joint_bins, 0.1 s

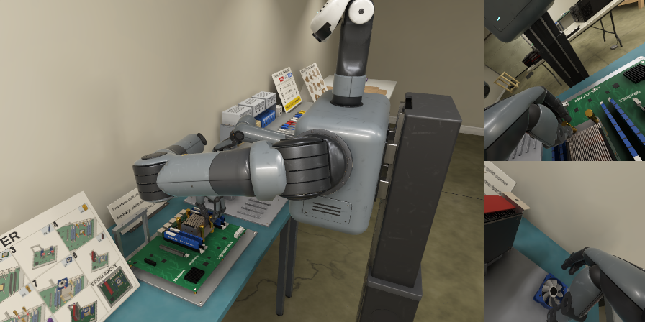R joints 7 43 -3 95 37 -62 11, 585 -442 54, 0 1 -100, 100 -5 0, 76, tips 17 0 123, 28 93 125, 6 93 125, -13 41 67. L joints 75 25 -80 86 116 -86 -103, 427 -43 78, 0 0 -100, 99 13 0, 5, tips 16 -36 123, 24 -57 125, 6 -57 125, -14 -42 56. Torso joints 710. Base. Camera -33 741 702, 37 -83 -43, -91 -41 0

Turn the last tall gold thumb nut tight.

128 128 128 128 128 128 128 201 128 128 128 128 128 128 128 128 128 128 128 128 132 118 125 123 121 113 101 0 128 128 128 128 128 128 128 128 128 128 128 128 128 128 128 128
